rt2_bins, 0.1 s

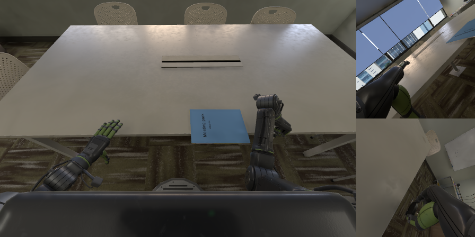R 372 -462 785, -35 -1 -94, 3 -100 1, 17, tips 20 24 124, 15 67 125, 6 46 62, -11 43 55, -22 42 50. L 317 290 806, 43 -14 -89, -84 29 -45, 96, tips 15 36 106, 26 -143 96, 4 -153 102, -17 -145 97, -39 -125 83. Base. Head 0 57. Camera 90 1 1379, 54 0 -84, 0 -100 0

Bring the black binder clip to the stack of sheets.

0 128 128 124 128 128 128 248 128 128 128 128 128 128 128 128 128 128 128 128 128 128 128 128 128 128 128 128 128 1 128 128 128 128 128 128 128 128 128 128 128 128 128 128 128 128 128 128 128 128
